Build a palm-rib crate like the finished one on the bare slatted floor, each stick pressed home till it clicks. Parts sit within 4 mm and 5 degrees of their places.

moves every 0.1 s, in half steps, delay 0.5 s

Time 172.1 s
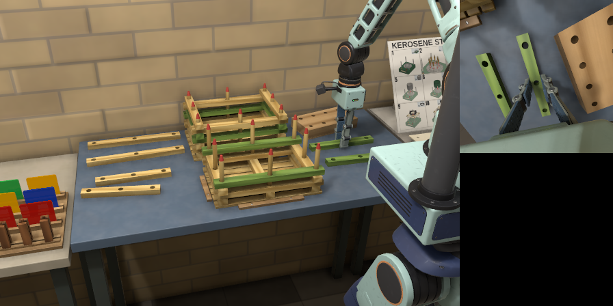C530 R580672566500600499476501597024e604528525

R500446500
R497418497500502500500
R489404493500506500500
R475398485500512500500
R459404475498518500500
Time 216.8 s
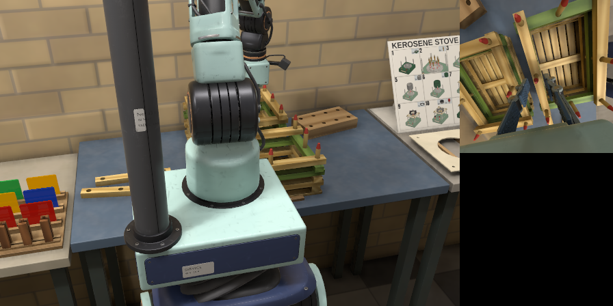C530 R507638538498600502522502402038e486507480

R398536479
R402544480
R404548480500498502500
R404552480
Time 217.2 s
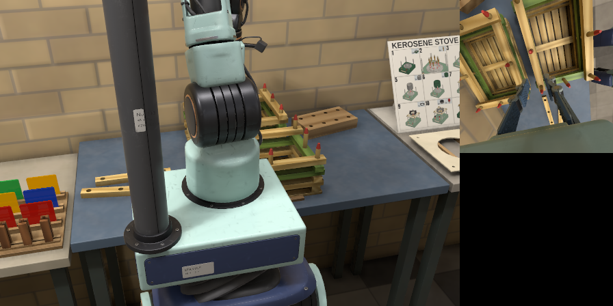C530 R490628534499600502522502402038e480500468

R406552480
R416546483500500500500
R434536485
R444530486
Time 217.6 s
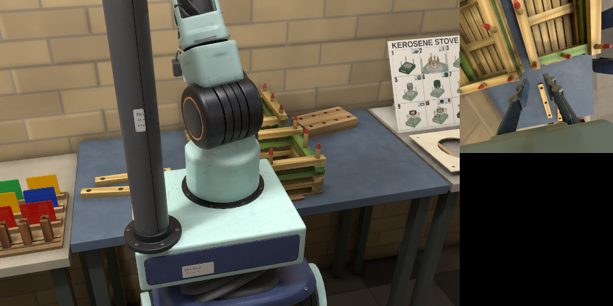C530 R468636529499600501522501402038e470502467

R452528488500500502500
R455526491
R457524491
R457526491
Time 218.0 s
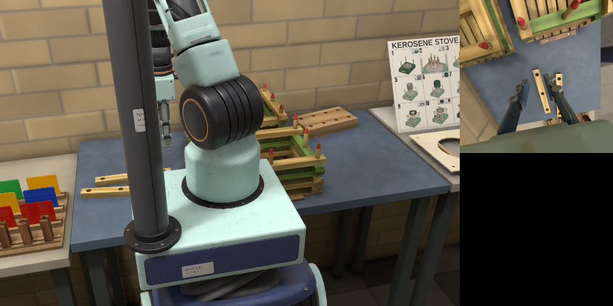C530 R450646526500600501523501403038e459508470

R455528491
R459528492
R465526491
R475520494
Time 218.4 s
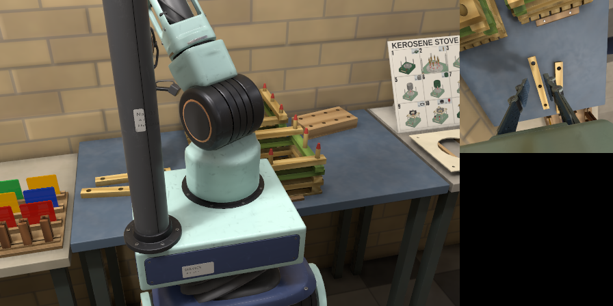C530 R438653523500600500523500403038e452512471

R488510497
hold
hold
hold
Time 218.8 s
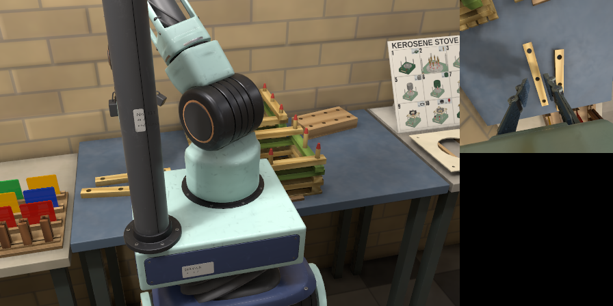C530 R429659521500600500523500403038e446517472

hold
R502514500498498500500
R502528500
R500534502
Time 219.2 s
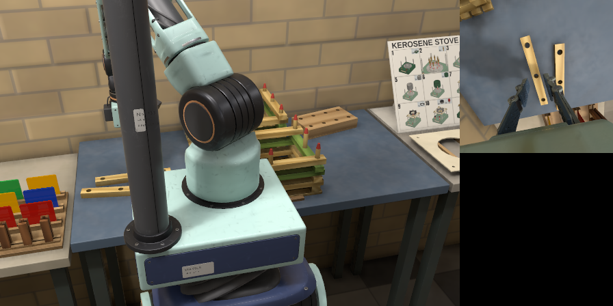C530 R426661520500600500523500403038e443519473

R500534502
R500532500
R500526500
R500516498
hold
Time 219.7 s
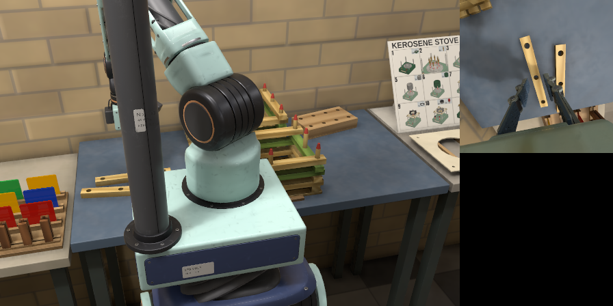C530 R427664521500600499524500403038e443521475

R500500500
hold
R500500500500500500462
hold
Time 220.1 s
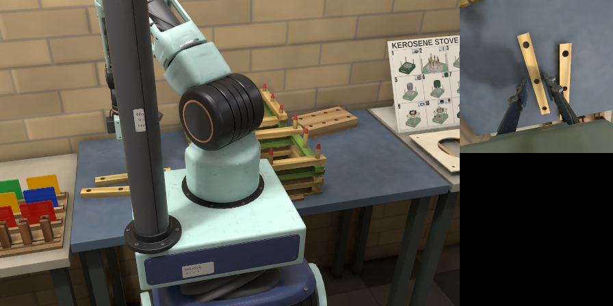C530 R427671521500600499524500403038e441526478

hold
hold
hold
hold
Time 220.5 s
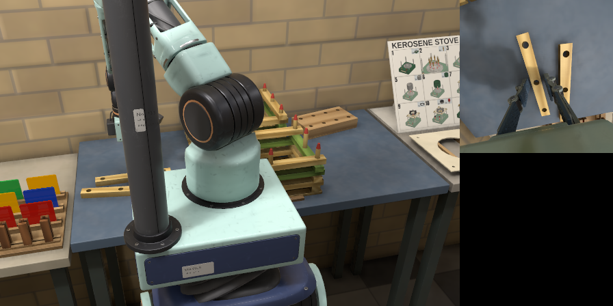C530 R427671521500600500524500403038e441526478

hold
hold
R500474500
R502446500
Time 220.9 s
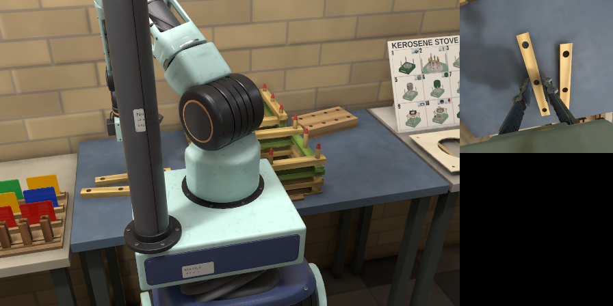C530 R427671521500600500524500403023e441526478

R506418500500498500500
R514404501500494500500
R531398501500488500500
R549406502500482498500
R567418504500476498500
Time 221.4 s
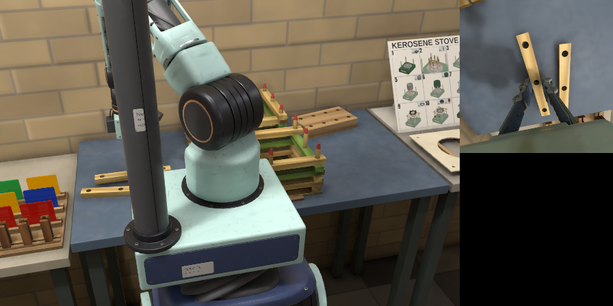C530 R426668521500600500524500403023e441524477

R581432506499470498500
R592446504498466500500
R596456503498464500500
R598466504500464498500
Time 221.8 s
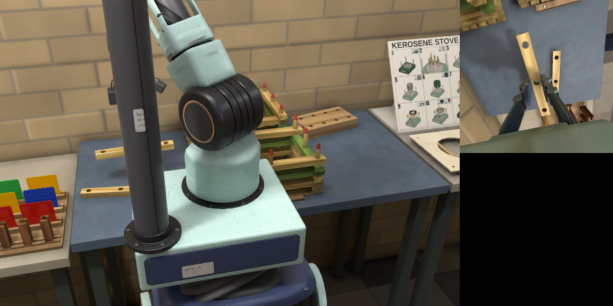C530 R431647521499600500530501405023e449511468

R596474505500464498500
R596482505500464498500
R597486506499462498500
R598490504499462498500
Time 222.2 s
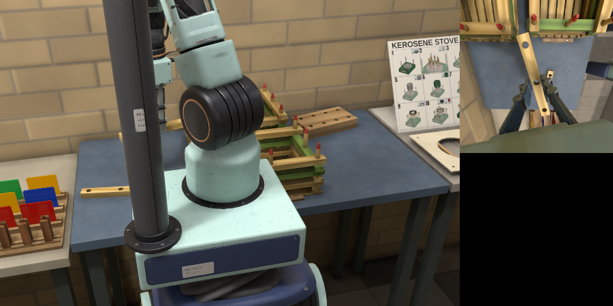C530 R450633521499600500552501414023e463501462

R598492504500462498500
R596494503500464498500
R598496504500464498500
R596498503500464498500
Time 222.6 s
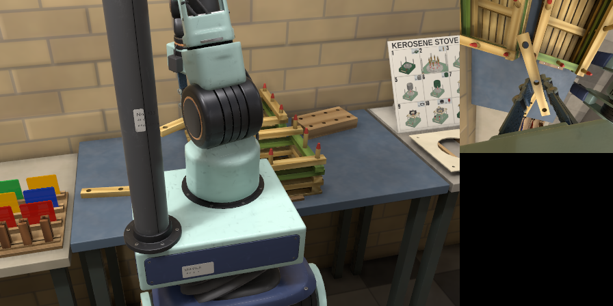C530 R471627522499600500573501432023e475497459

R598498504500462498500
R598498504500462498500
R596500503500462498500
R596502503500462498500
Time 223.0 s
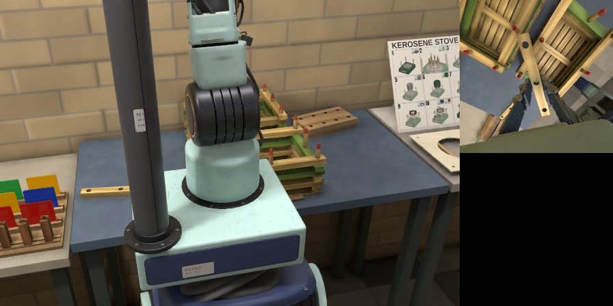C530 R492626523499600500590501456023e484496459

R596506503498464500500
R598508504498464500500
R594514505500464498500
R571522503502472499500
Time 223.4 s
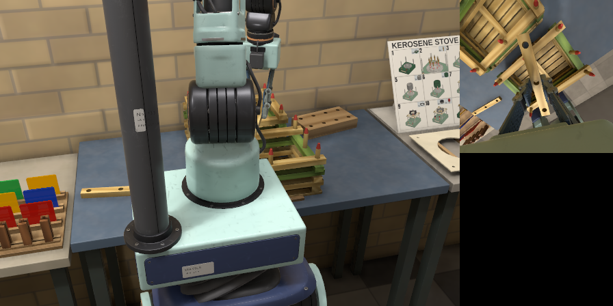C530 R514625524499600500598501483023e492496461

R547524502500482498500
R522516501500490498500
R506506501
hold
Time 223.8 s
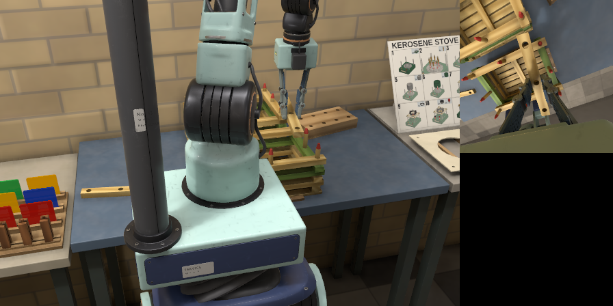C530 R533626524499600499600501508023e501499466

hold
hold
R498506500
R496516501
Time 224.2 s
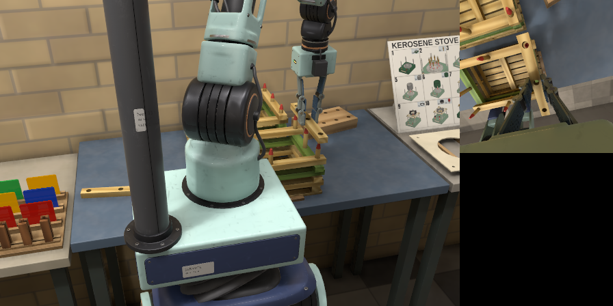C530 R544631525499600499597501523023e508503471

R496522501498500500500
R498524501
R500526500
R502526500
R502530500
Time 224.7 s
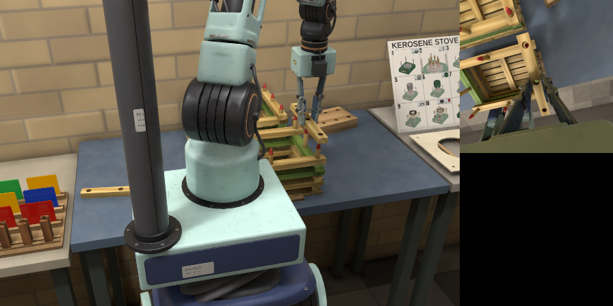C530 R544631525500600500597500523023e508503471

R502532500
R500526498
R500518500
R500508500
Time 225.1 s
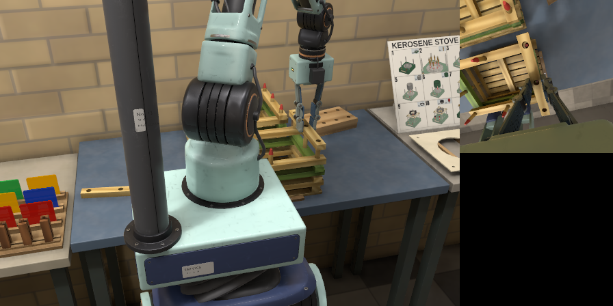C530 R544637525500600499597500523023e508505474

R500502500
hold
hold
R500500500500502500514
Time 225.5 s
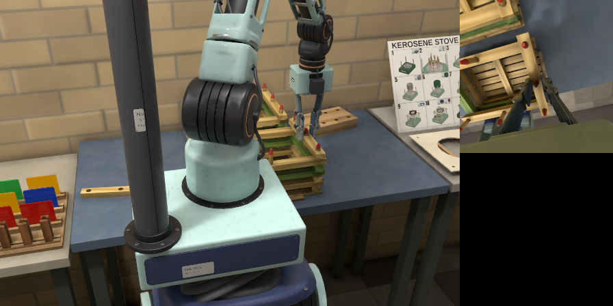C530 R544643525500600499597500523023e510508477

hold
hold
hold
R500486500
R500462500
